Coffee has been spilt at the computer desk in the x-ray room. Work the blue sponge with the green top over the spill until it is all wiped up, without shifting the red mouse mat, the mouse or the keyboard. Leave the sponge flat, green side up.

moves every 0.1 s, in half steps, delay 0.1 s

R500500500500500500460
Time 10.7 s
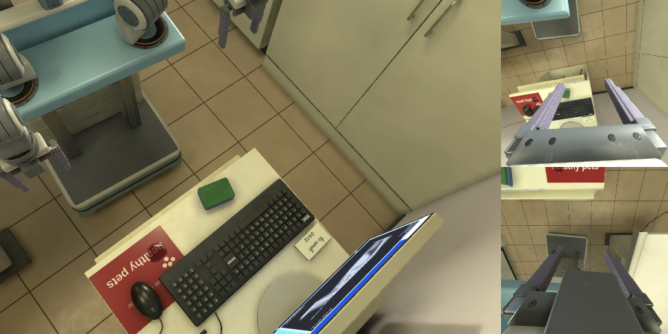C567 R422711320500600500419500442080e387619378 L520685403500600500581500558080e456619439

R503506495499498498460 L500512490500490503500
R510518487498494497460 L497528474502476509500
R520534477497486492460 L494554451503462513500
R527548466494478489500 L494576431504454515500
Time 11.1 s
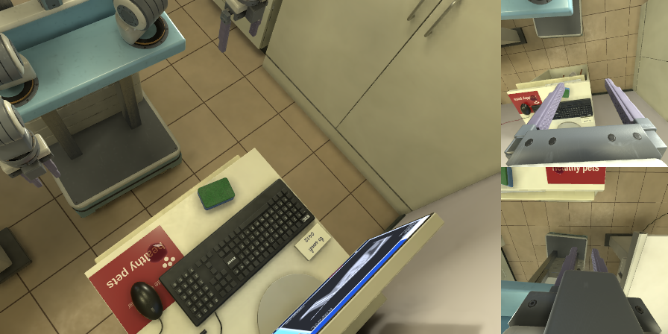C567 R423713319501600499420500441014e388619378 L520687401498600500577502564080e457619438

R533558458492472486500 L493592417505450516500
R538566452490470485500 L494600408505450516500
R541572449490468485500 L493602404504450518500
R543574448490468485500 L493604404502450516500
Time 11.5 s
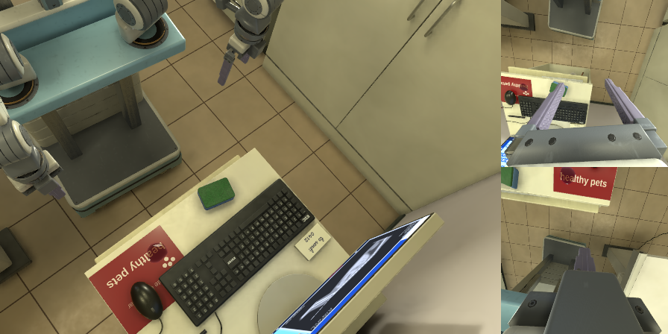C567 R428722312509600496429503429000e391620371 L519702388488599501557505582080e468620431

R543574448490468485500 L493604404502450516500
R542572446489468483500 L493604404502450516500
R542572446489468483500 L494602403502450516500
R543574448488468484500 L494602403502448516500
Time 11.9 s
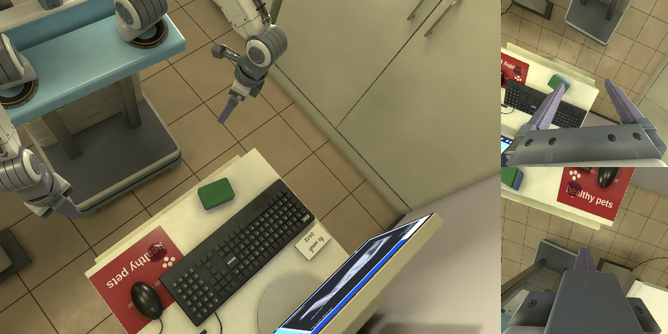C567 R434732305517598494442505419000e397624359 L518716375480598499535508593080e480624419

R543574448489468486500 L493602401502448516500
R541574449489468486500 L493604401502448516500
R543572448490468485500 L493604401502450516500
R541572449489466483500 L494604403504450518500
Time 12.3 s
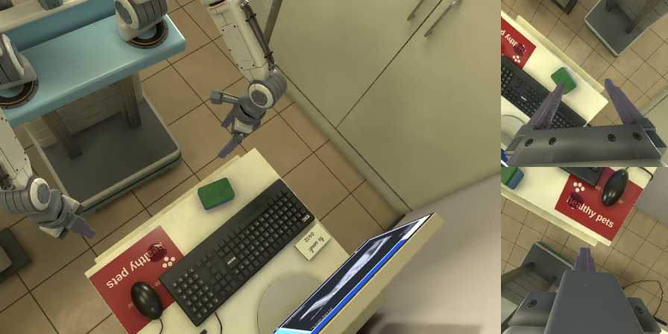C567 R442746296527596492459504409000e402630347 L517735357471596494503507600080e491632406

R540570451489466483500 L495602404504450518500
R538564455489466483500 L497600406504450518500
R533554461490472485500 L497590416504450515500
R528542470493478488500 L497576431504450515500
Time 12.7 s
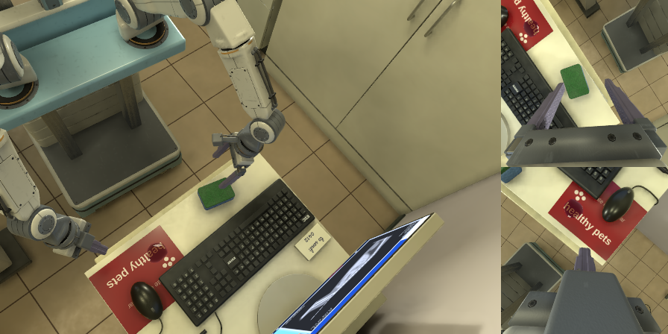C567 R448756289536593493475502403000e406639334 L517749343465593488478504598080e500644393

R518528481494484492500 L498552453502460512500
R510516490 L497528474501474507500
hold
hold
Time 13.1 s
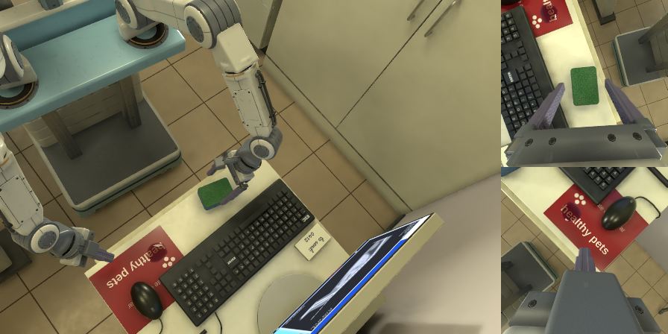C567 R451762285542591494485500401000e408644328 L516760334462591482456500590080e504653387

hold
L500500500
L500504500
L501518502
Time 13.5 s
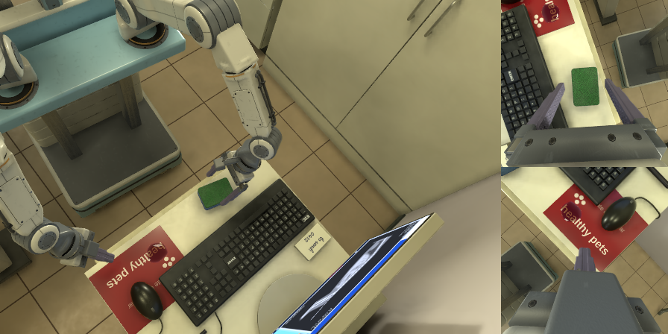C567 R452762285542591494486500401000e408645328 L516760334463591481455500589080e504653387

L501536502
L501554502500502500500
L503564500
L503560500
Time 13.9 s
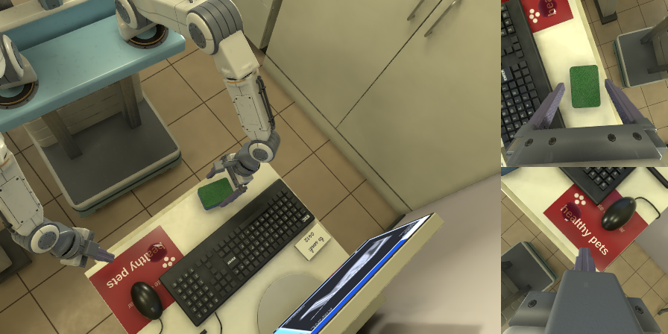C567 R452762285542591494486500401000e408644328 L516766334462591481455500589080e505655385

L503550500500502500500
L501532502
hold
hold
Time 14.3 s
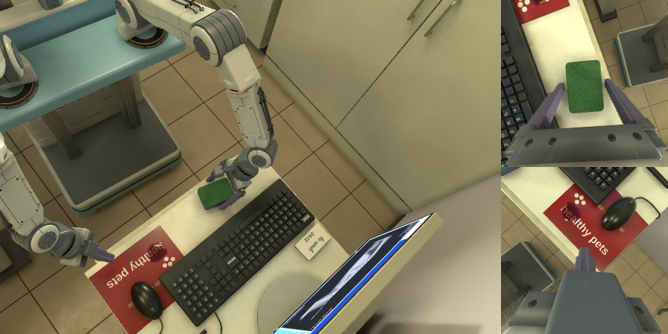C567 R452762285542591494486500401000e408644328 L516773334462591482456500590080e508661383

L500500500
hold
L500500500500500500468
hold
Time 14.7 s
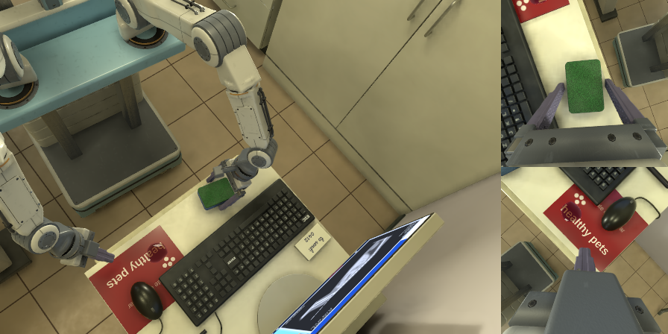C567 R452762285542591494486500401000e408644328 L517774334462591482456500590079e508662382

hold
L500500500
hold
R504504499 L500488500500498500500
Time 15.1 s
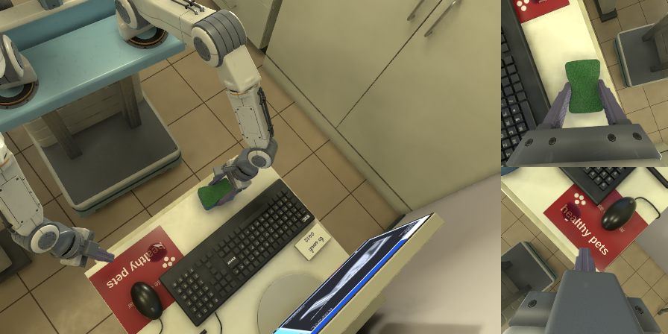C567 R452762285542591494486500401000e408644328 L517774334462591482456500590049e508662382

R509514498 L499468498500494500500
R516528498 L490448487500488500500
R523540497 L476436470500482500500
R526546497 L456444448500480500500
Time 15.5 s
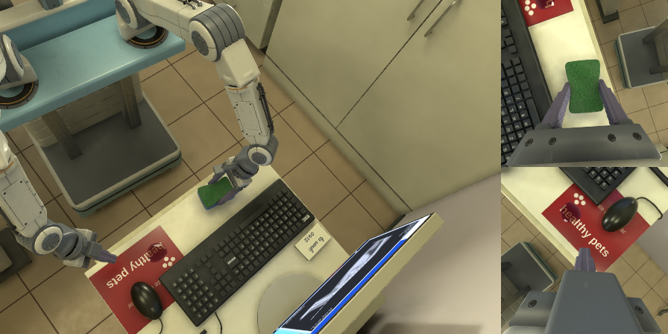C567 R453764284542591494486500401000e409646327 L516770333463591481454500589052e507659384

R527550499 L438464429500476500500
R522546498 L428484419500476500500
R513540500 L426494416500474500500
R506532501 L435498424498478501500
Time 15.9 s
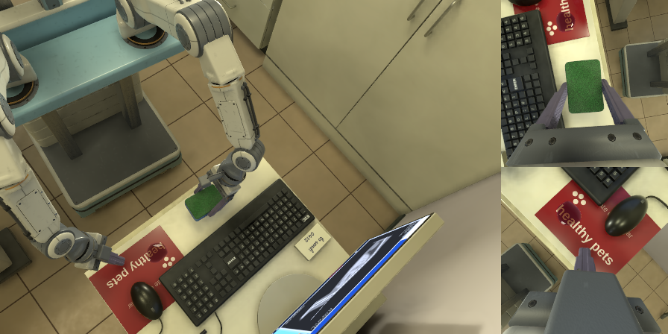C567 R457771284542591494486500401000e413652324 L508763324465591476443500582062e499654382

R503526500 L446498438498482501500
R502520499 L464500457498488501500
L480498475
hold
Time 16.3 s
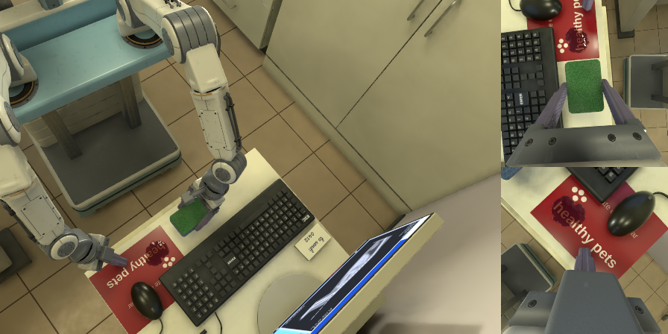C567 R458776284542590494486500401000e414655322 L498763313468591472434500575054e493655377

hold
hold
L498502497
L485504484
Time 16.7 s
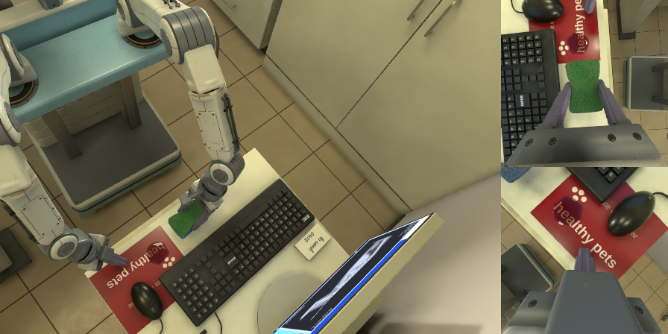C567 R458776284542590494486500401000e414655322 L498763312468590472434500575049e492655377

L468508466
L447512443
L430516425
L420518412
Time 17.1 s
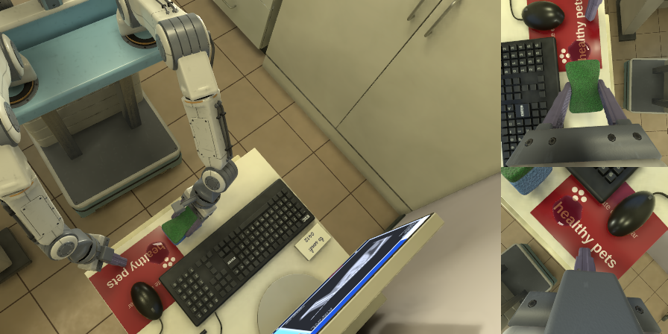C567 R458776284542590494486500401000e414655322 L494764307468590472434500575049e490657374

L419522414
L432526427
L451530447
L472530468
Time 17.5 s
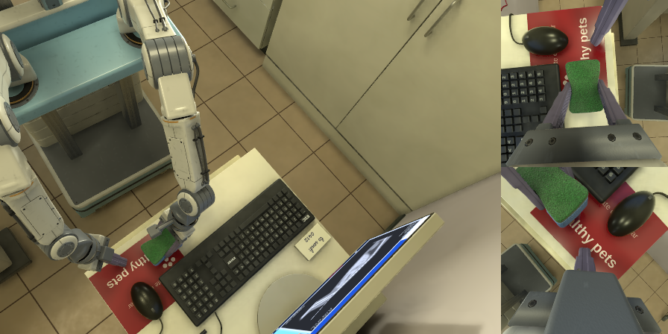C567 R458776284542590494486500401000e414655322 L480768293468591472434500575049e483664367

L486526483
L495522494
L499518498
L500514500
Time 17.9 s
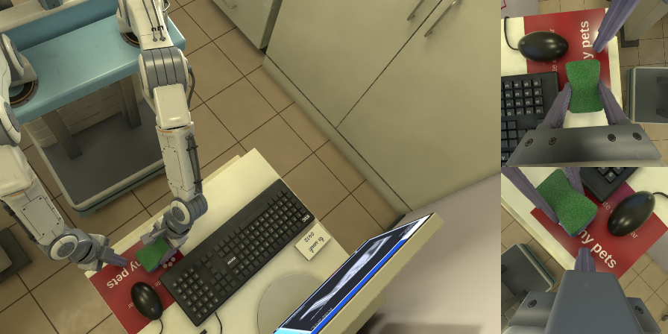C567 R458776284542590494486500401000e414655322 L478772290468591472434500575049e482669364

L500512500
L503508500
L507506502
L514504502
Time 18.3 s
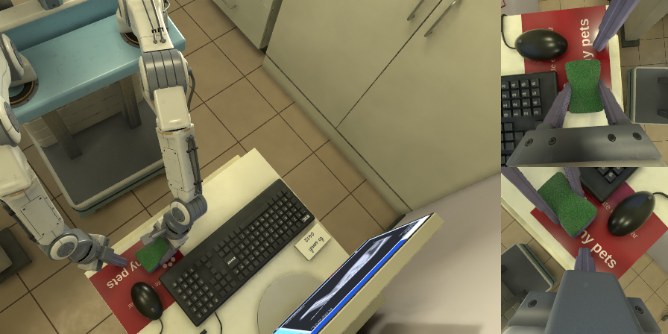C567 R458776284542590494486500401000e414655322 L478773290468590472434500575049e482670363

L519502498
L517502492
R498508501 L507502487
L491502495
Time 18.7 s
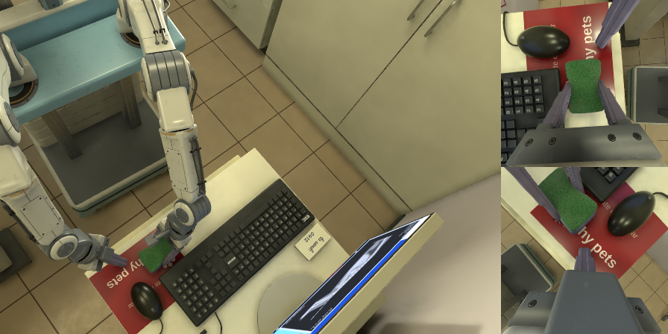C567 R458776284542590494486500401000e414655322 L480773290468590472434500575049e483671363

L475502510
L476502534
L485502555
L505502557
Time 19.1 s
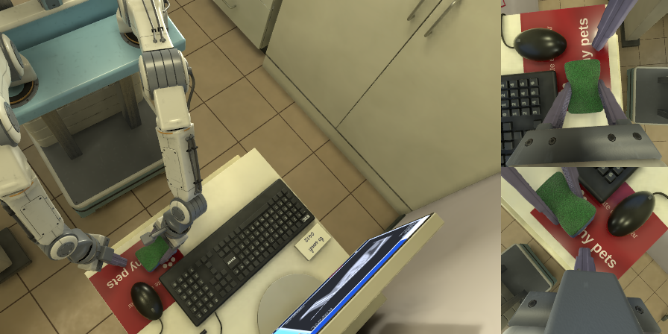C567 R458776284542590494486500401000e414655322 L477773292468590472434500575049e482670363

L519502544
L527502512
L529502482
L526502459502500499500
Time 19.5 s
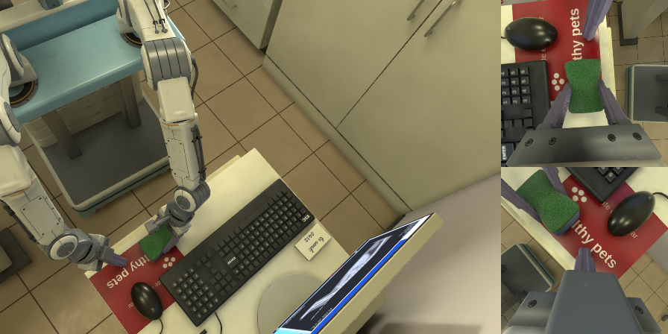C567 R458776284542590494486500401000e414655322 L480773298468590472434500575049e483665366

L525502447
L509502450
L491500459
L469500481
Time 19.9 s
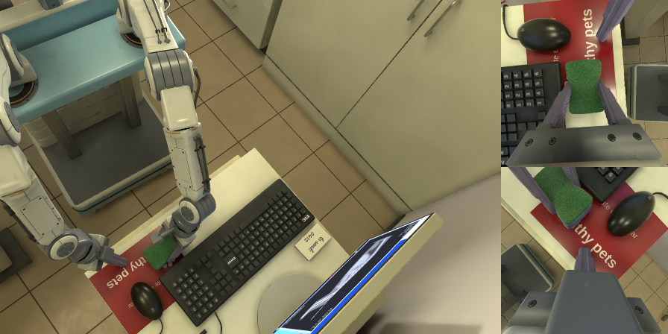C567 R458776284542590494486500401000e414655322 L483774291468591472434500575049e484671364

L458502505
L466502535
L482502555
L503502556
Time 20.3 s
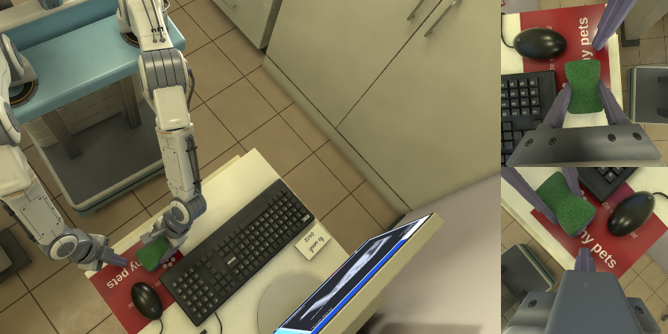C567 R458776284542590494486500401000e414655322 L477773292469591472433500575049e482670363

L519502544
L526502513
L530498489
L527486486
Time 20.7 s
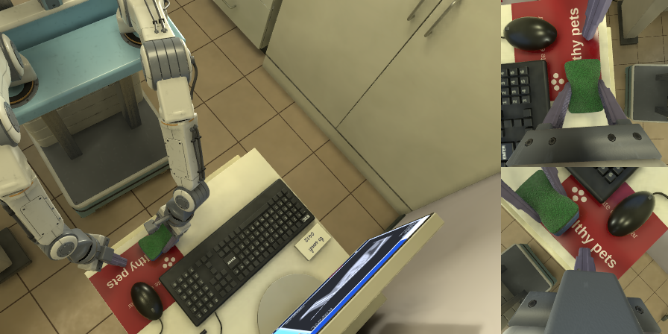C567 R458776284542590494486500401000e414655322 L479773298468591472434500575049e483665366

L530470499
L540458525
L553454547
L565460563
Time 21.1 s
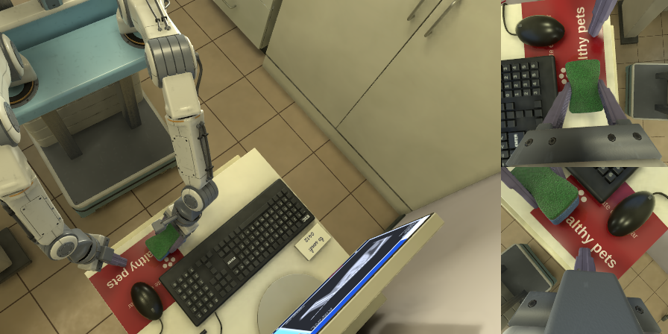C567 R458776284542590494486500401000e414655322 L485769299469591472433500575049e485664367

L569468568
L561476561
L547482550
L530490532
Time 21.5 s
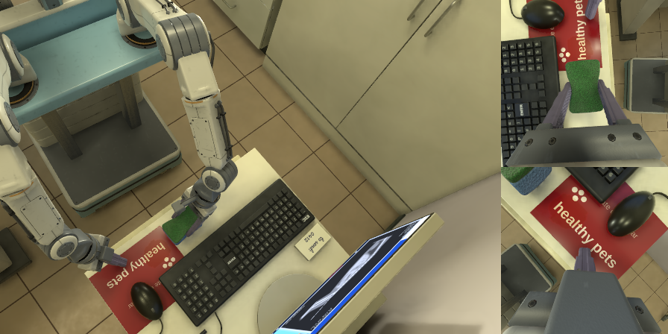C567 R458776284542590494486500401000e414655322 L495764309468591472433500575049e490657374

hold
hold
hold
hold
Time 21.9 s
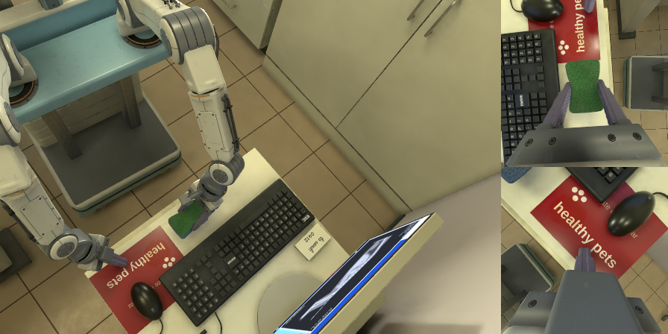C567 R458776284542590494486500401000e414655322 L498763312468591472434500575049e492655377

R498490501 L500514500
R496470501 L500530500
R487442503 L501546502
R475420504 L501550502
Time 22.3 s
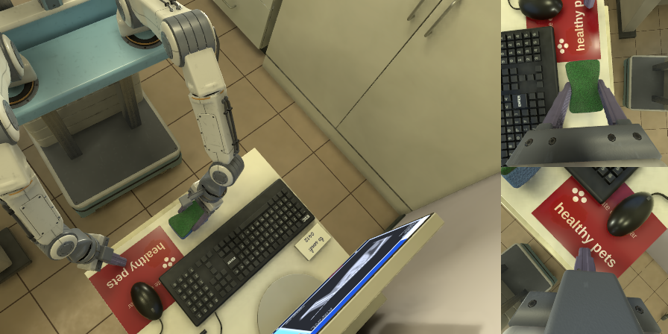C567 R457773284542591494486500401000e414654322 L498766312469591472434500575049e493656376

R471422505 L501546502
R471434505 L501540502
R480458503
L500514500
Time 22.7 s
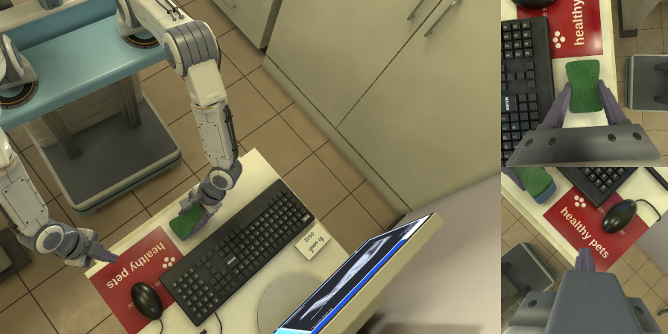C567 R453762285542591494486500401000e409645328 L498773312468591472434500575049e494660374

R496492501
hold
hold
hold
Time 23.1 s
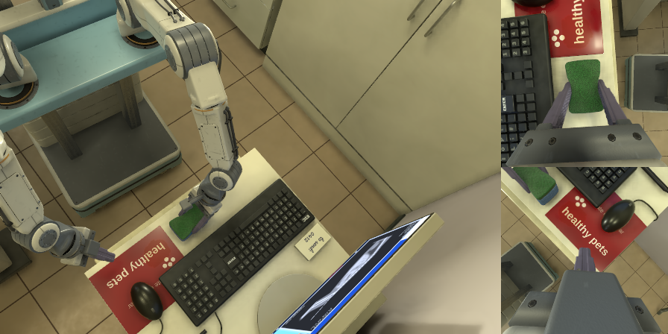C567 R452760285542591494486500401000e408643329 L498774312469591472434500575049e495661373

R500500500500500500540 L500502500500500500531
R500500500500500500540
R500500500500500500540 L500500500
R500500500500500500540
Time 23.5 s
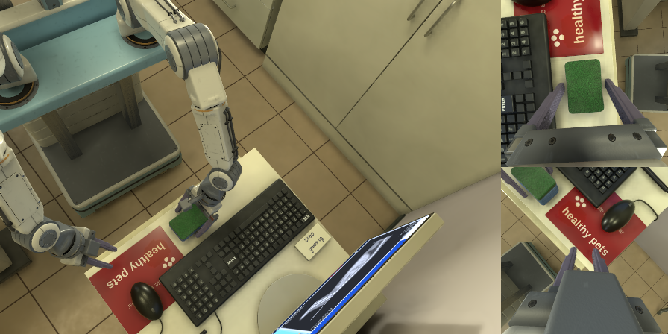C567 R452760285542591494486500401040e408643329 L498774312469591472434500575080e495662373

R500500500500500500540
hold
hold
hold
